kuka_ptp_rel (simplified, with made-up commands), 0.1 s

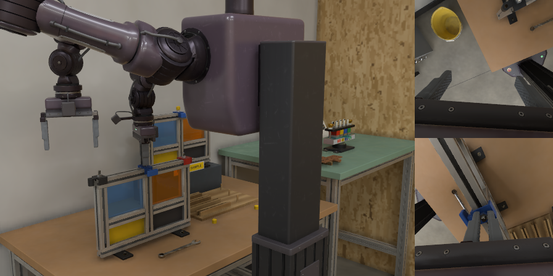R joints 105 7 -119 92 -63 14 -74, 459 2 999, 0 -1 -100, 93 -37 0, 12. L joints 147 69 -140 130 -82 16 -66, 363 306 1115, 0 0 -100, -50 -87 0, 110. Torso joints 838. Base. Camera -686 857 1344, 70 -69 -19, -71 -71 -1

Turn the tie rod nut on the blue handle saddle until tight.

R: PTP_REL {A1 -1.78, A2 0.65, A3 1.99, A4 -0.68, A5 -1.98, A6 -1.31, A7 11.41}
R: GRIP(0.0)
